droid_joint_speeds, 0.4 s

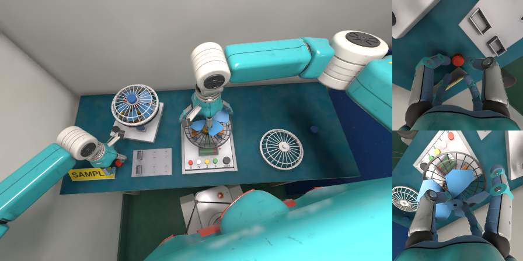R joints 74 19 -67 93 75 -95 93, 399 0 199, 0 0 -100, 99 -14 0, 20, tips 0 -16 121, 77 0 122, 0 17 122, -77 0 121. L joints 37 63 -59 104 65 -75 124, 395 348 48, 0 1 -100, -23 -97 -1, 39, tips 0 26 123, 26 0 123, 0 -26 123, -27 0 123. Torso joints 521. Base. Camera 168 91 694, 37 -9 -93, -29 -96 -2

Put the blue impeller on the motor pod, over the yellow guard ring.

[0.02, 0.00, -0.07, -0.01, 0.02, 0.07, 0.01, 0.96, 0.000, 0.000, 0.000, 0.000, 0.000, 0.000, 0.000, 0.000, 0.000, 0.000, 0.000, 0.000, 0.00, 0.00, 0.00, 0.00, 0.00, 0.00, 0.00, 0.69, 0.000, 0.000, 0.000, 0.000, 0.000, 0.000, 0.000, 0.000, 0.000, 0.000, 0.000, 0.000, -0.002, 0.000, 0.000, 0.000]
